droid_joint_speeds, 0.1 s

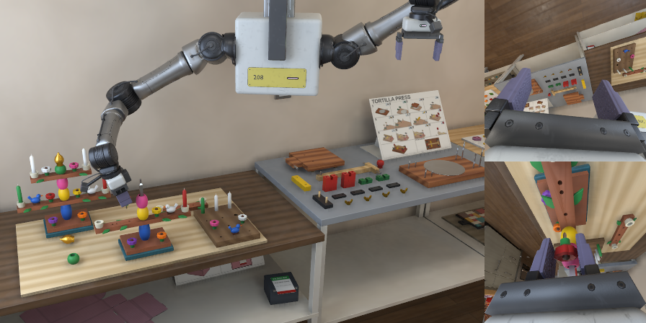R joints 22 62 -37 82 82 -81 -115, 420 -486 217, -15 26 -95, -86 -51 -1, 33. L joints -9 124 23 106 126 -91 26, 405 414 719, 0 0 -100, 0 -100 0, 94. Torso joints 615. Base. Camera 1999 90 1037, -92 -10 -39, -11 99 0

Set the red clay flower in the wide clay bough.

[-0.11, -0.15, -0.04, -0.19, -0.06, 0.20, -0.09, 0.69, 0.01, -0.01, 0.00, 0.01, 0.00, 0.00, 0.01, 0.00, 0.000, 0.000, 0.000, 0.00]
